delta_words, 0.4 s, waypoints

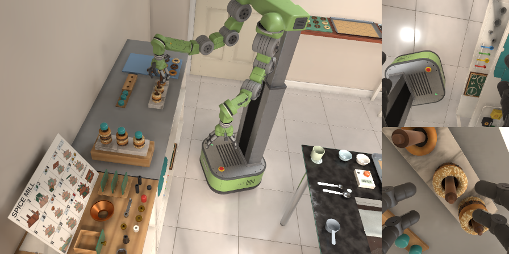R -116 1186 1637, -1 100 -1, 77 0 -63, 61, tips 18 -38 140, 18 39 140, -18 40 140, -18 -39 140. L 247 1249 1165, 0 100 0, -100 0 -2, 126, tips 18 74 147, 18 -74 147, -18 -74 147, -18 74 147. Base. Camera 1311, 5 70 72, 100 -7 0

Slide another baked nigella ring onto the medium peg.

R left 40 up 10 away 139 cw 11 tipright 1 open 1t500499500i500500500m500500500r500500500 L away 1 B500500500
